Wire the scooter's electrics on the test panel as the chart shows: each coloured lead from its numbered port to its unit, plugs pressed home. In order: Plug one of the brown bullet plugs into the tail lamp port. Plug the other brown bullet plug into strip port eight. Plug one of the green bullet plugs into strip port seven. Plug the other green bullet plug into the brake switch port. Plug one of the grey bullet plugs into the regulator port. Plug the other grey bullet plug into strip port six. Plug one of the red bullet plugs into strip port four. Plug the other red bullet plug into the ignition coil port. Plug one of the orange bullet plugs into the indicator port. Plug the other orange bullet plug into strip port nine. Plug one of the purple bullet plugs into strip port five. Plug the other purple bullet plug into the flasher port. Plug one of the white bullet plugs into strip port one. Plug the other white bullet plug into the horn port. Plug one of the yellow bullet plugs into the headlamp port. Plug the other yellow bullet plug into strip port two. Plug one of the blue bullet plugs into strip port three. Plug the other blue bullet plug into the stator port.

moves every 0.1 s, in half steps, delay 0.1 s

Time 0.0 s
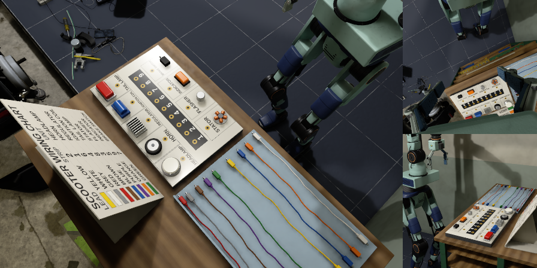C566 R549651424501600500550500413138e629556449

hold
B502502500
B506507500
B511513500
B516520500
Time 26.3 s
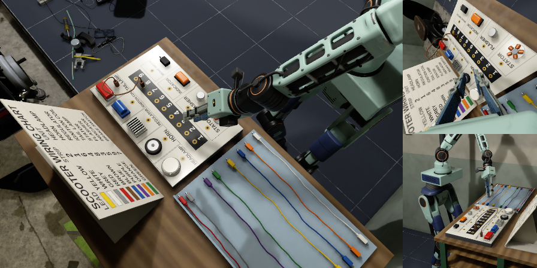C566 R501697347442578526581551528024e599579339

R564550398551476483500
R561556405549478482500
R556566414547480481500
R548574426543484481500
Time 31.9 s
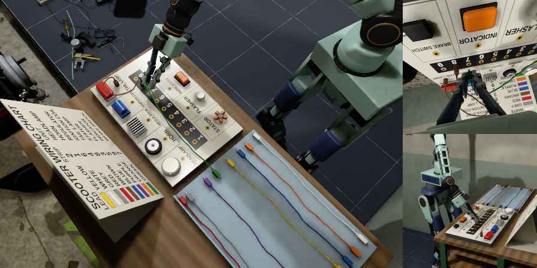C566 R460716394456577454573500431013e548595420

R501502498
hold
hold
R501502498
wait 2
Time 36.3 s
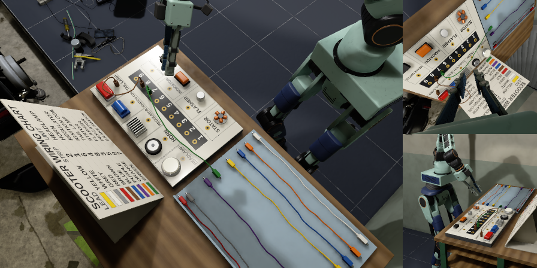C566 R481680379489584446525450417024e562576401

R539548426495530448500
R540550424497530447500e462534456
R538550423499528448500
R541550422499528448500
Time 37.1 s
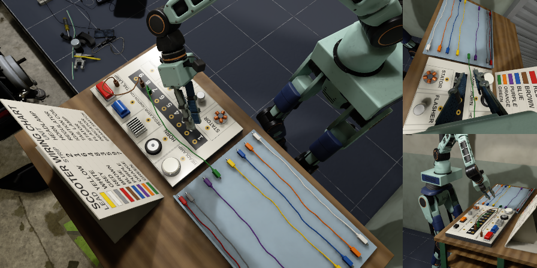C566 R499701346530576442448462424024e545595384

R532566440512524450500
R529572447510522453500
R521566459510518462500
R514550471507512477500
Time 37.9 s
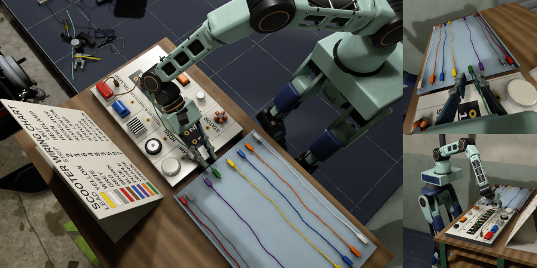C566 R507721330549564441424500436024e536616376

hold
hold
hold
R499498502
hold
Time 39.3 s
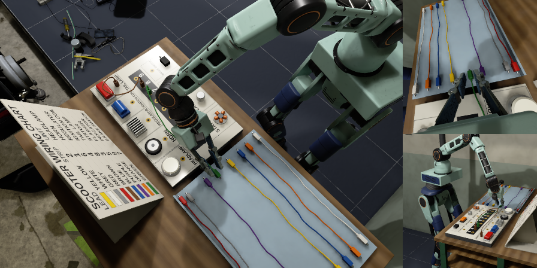C566 R512724323540581456427500432024e545605364

R504516497500500500476
hold
R501502498
hold
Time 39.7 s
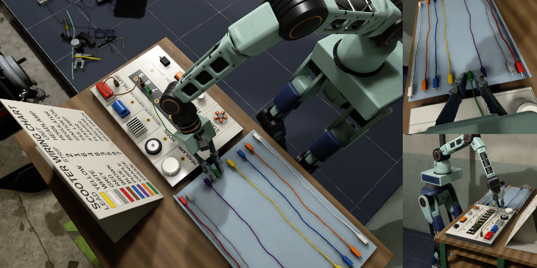C566 R513727322540582458427500432017e545606362

hold
hold
hold
hold
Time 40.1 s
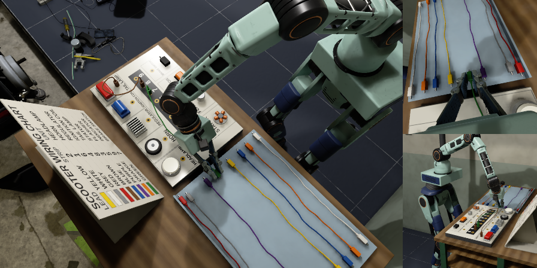C566 R513727322539582458427500432015e545606362

R499484502501498503500
R497462505499496506500e519468498
R491434518495490515500
R482412531493484523500
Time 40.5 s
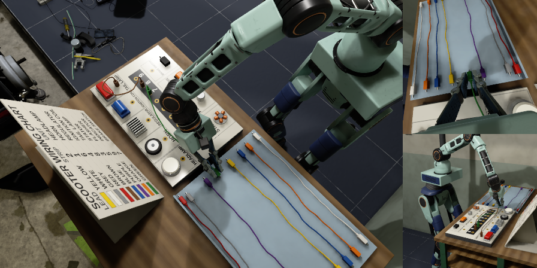C566 R513723322538583458428498431015e547602362

R471402550494480530500
R463398564493476532500
R462400568495474533500
R459402569496474534500
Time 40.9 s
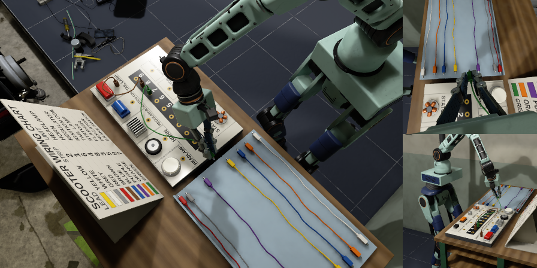C566 R507703332525587458441479422015e557585370

R459408569496474534500
R456418574496474534500
R450446587498474535500
R445474596500474536500
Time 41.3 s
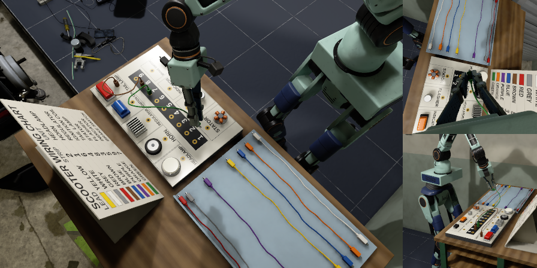C566 R496681350508591458469462413015e567573383

R439490608502472537500
R439498613504472538500
R437502612505472538500
R436504615507472539500
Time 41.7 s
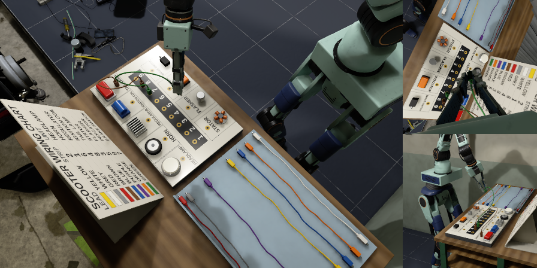C566 R483679374491591459499459409015e566573393

R435502617508472538500e482514545
R437502616510472538500
R437504616512472539500
R441508609512474539500
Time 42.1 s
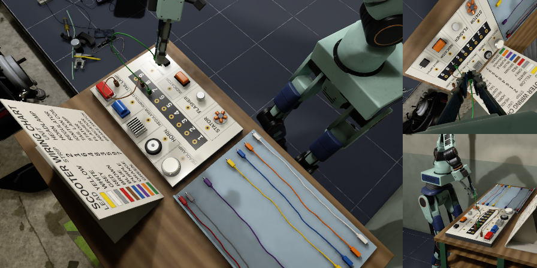C566 R471679396476589460526467409015e562576401

R453524590513476538500
R469542563513478533500
R485564530513482529500
R498578508512484526500
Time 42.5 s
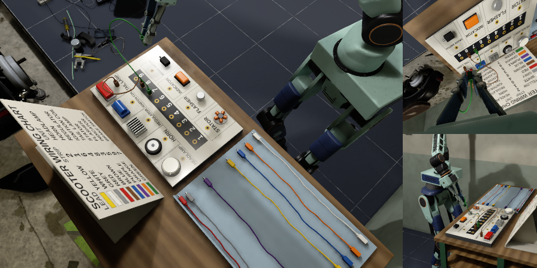C566 R460685416460583462550484415015e558581414

R505586498510488521500
R506586496508492515500
R504582497504494509500
R503576499e476542526
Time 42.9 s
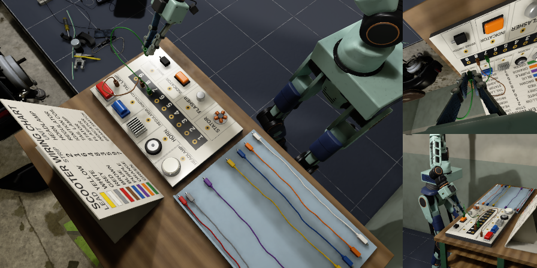C566 R461705417451579463560500420015e555589425

R501558498
R501536498
R503518499
hold
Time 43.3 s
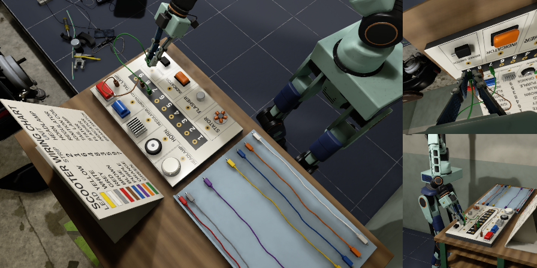C566 R461715417450579463560500420015e552594428

hold
hold
hold
hold
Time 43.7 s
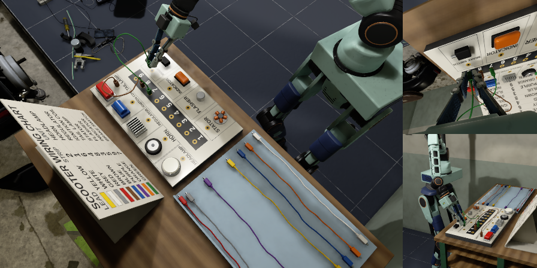C566 R461716417450579463560501420015e552594428

R502512501500500504500
R505522503499502506500
R507520504
R504512502499500502500
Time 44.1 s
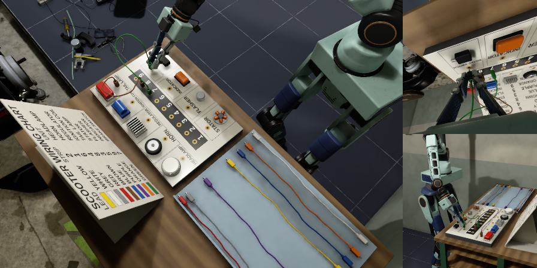C566 R462719417448577463559502419015e552596432

R501510498
R498512499
R499514502
R499516502
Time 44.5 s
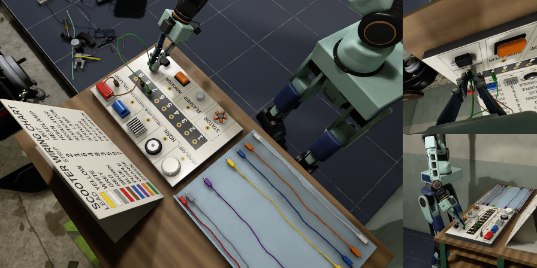C566 R462721417448577463560502420015e552598433

R499520502
R499522502
hold
hold
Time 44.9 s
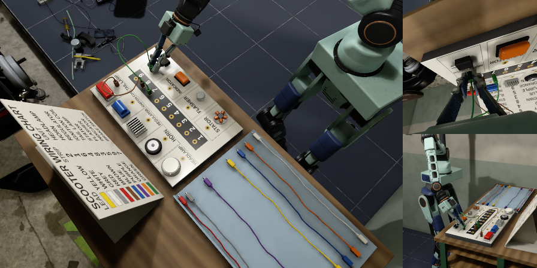C566 R462723417447576462560502420014e551600435

R500508500
R500504500
R499500502
R499498502
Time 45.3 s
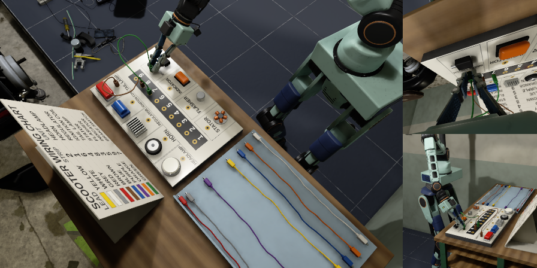C566 R462723417448577463560502420014e551599434

R499496502
hold
hold
R499496502502500501515
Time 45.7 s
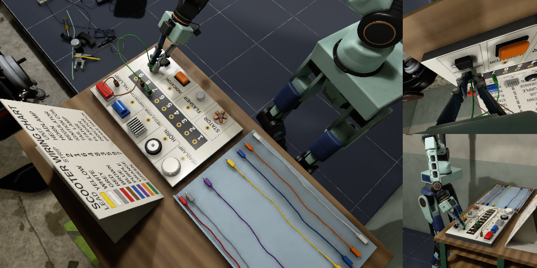C566 R462723417448577463560502420014e551599434

R501496503502500501506
R502498501
hold
R505494503
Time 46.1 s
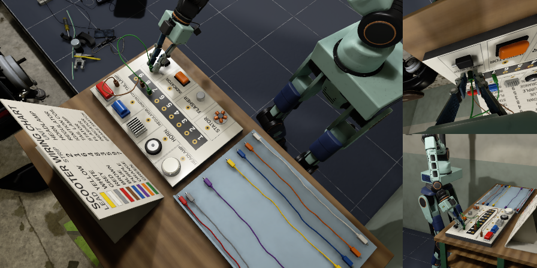C566 R462722417448577464560503420021e551598433

R513478509
R523450516500500500504
R530420520
R526394515504498502500
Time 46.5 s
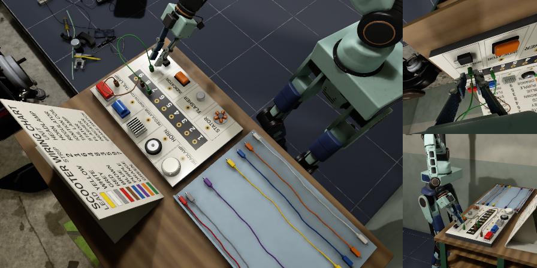C566 R466712421447577464559503420025e558590432

R516382508512492504500
R510378498524486505500
R505380489535480506500
R507396468540476509500
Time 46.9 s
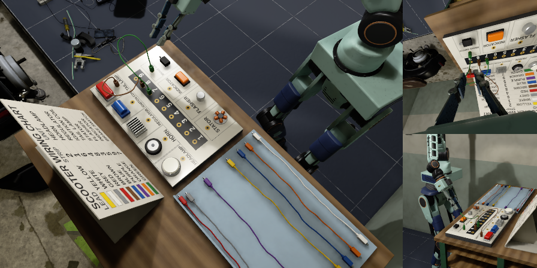C566 R469686421447580472566519427025e570573419

R515428438543476508500
R521460410544476506500
R527486388543476504500
R527506388539478502500
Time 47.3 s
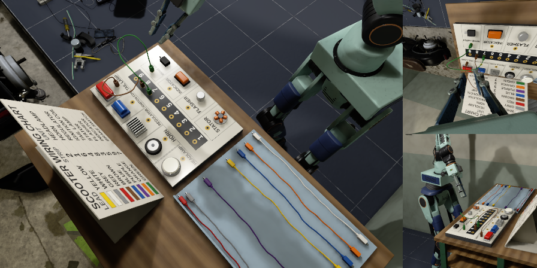C566 R474676404446584488576542450025e581564401

R522516402532480503500e515492429
R521520414529482501500e507498432
R519524422529484501500e504504424
R519526418530484499500e505512413
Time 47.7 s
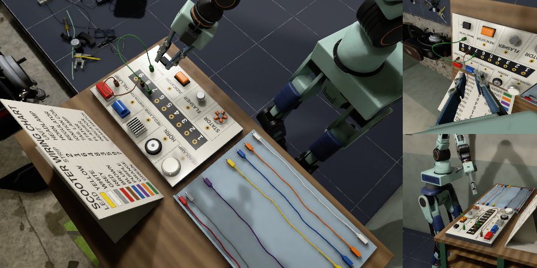C566 R478680384446584501581552473025e583564385

R519528418528484498500e508518408
R522532411530482497500e511524398
R527536397537480498500e516534383
R529542378542476496500e523548369
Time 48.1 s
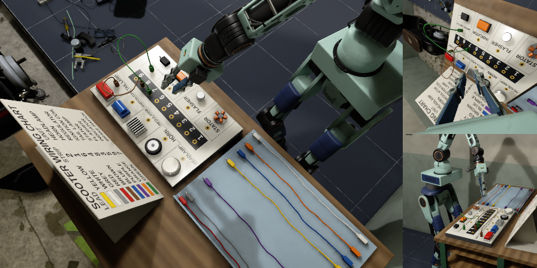C566 R483685368446584511584555493025e585567370

R530544372546476494500
R530544377544476493500
R531544379542476492500
R532544382543478490500
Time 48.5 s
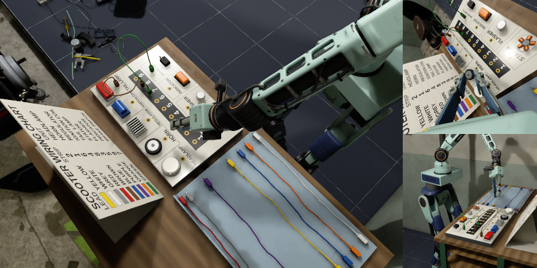C566 R489695341446579529584547526025e589579343

R531544379542478487500
R530548381541478485500
R529556389541478485500
R526564399538480486500
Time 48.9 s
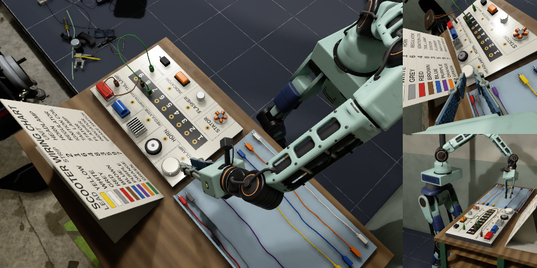C566 R497707312448572547580522555025e588603323

R522570411536482487500
R517568426529486487500
R512552450518490491500
R505530471509494496500
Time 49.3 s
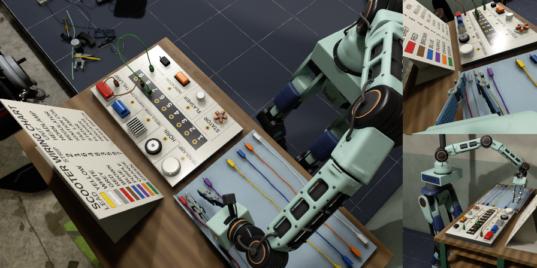C566 R501719297450565557576502565025e585624315

R502510487
hold
hold
hold
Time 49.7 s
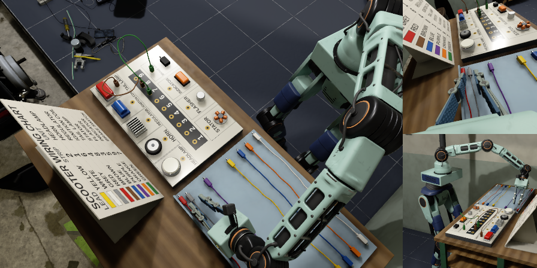C566 R501722295449564557575500566025e584632314

hold
hold
R499500497
hold
hold
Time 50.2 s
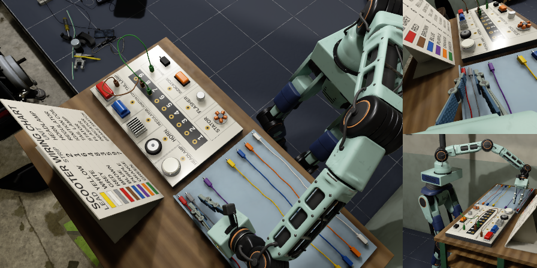C566 R501722294449564557575500567025e584632314

hold
R499506502500500500488
R498516504
R498524504
R498528504
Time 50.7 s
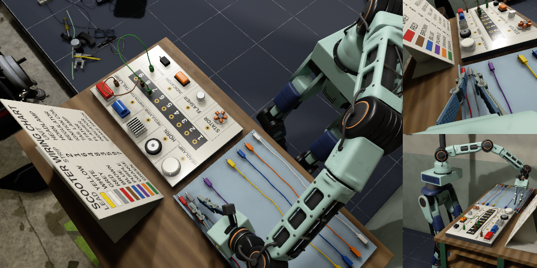C566 R501723295449564557575500567013e583633314

R499524502
R500516500
R500506500
hold
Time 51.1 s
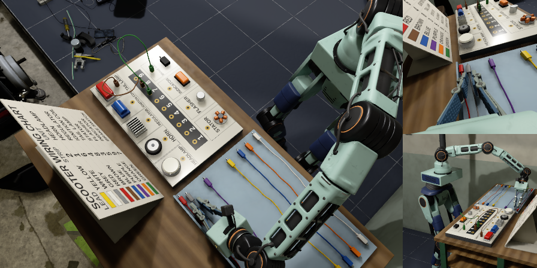C566 R501728295449564557575500567013e583636314

hold
R500500500500500500488
hold
hold
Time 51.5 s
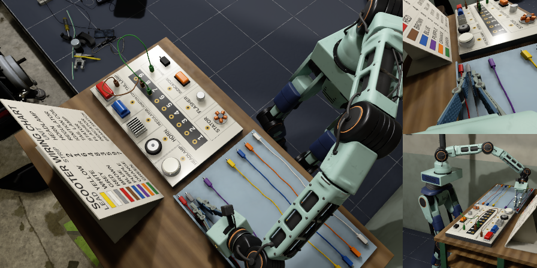C566 R501728295449564557575500567003e583636314

hold
hold
R503498504
R506496505
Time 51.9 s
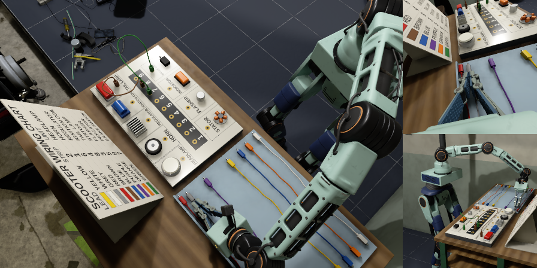C566 R501728296449564557575500567002e583636314

R508498506
R508502506
R504502504
R502500501500500500514
